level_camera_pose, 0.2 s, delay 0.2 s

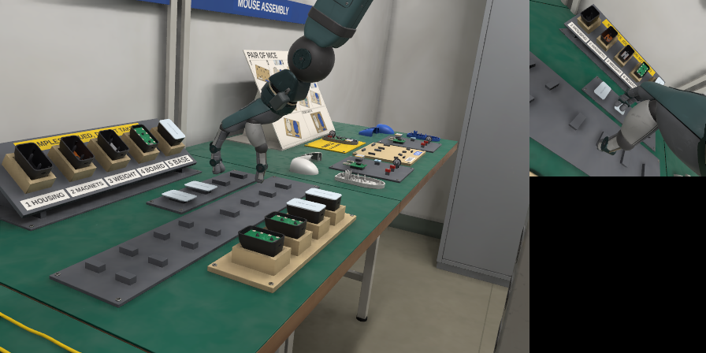R -28 238 857, 1 100 0, -88 1 48, 70, tips 15 4 125, 24 89 125, 6 90 125. Base. Camera 310, 2 28 96, 100 -8 0
R493560464501600500412501548070t500500500i500500500m500500500 B500500500

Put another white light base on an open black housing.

R472564469499600500411499545070
